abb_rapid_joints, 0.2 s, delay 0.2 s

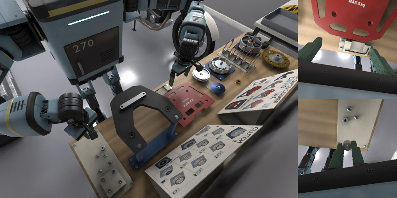R joints 83 52 -81 119 78 -90 46, 387 -226 145, 0 1 -100, 34 -94 -1, 19. L joints 99 63 -102 117 82 -78 56, 389 306 130, 0 0 -100, 1 -100 0, 110. Torso joints 503. Base. Camera 717 -216 771, -42 39 -82, 63 77 5
T_ROB_R: MoveAbsJ [83.5,52.2,-81.2,119.2,78.2,-90.2,46.2], vmax, fine, tool0;
T_ROB_R: g_MoveTo 18.8;
T_ROB_L: MoveAbsJ [98.7,63.1,-102.2,117.3,82.4,-77.5,55.7], vmax, fine, tool0;
T_ROB_L: g_MoveTo 110.0;
Set_torso [503.4];
Set_base [0.0,0.0,0.0];

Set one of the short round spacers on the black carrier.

T_ROB_R: MoveAbsJ [92.9,45.3,-74.8,114.0,88.9,-100.6,47.9], vmax, fine, tool0;
T_ROB_R: g_MoveTo 0.0;
T_ROB_L: MoveAbsJ [98.7,63.2,-102.2,117.3,82.5,-77.5,55.6], vmax, fine, tool0;
Set_base [0.0,0.2,0.0];
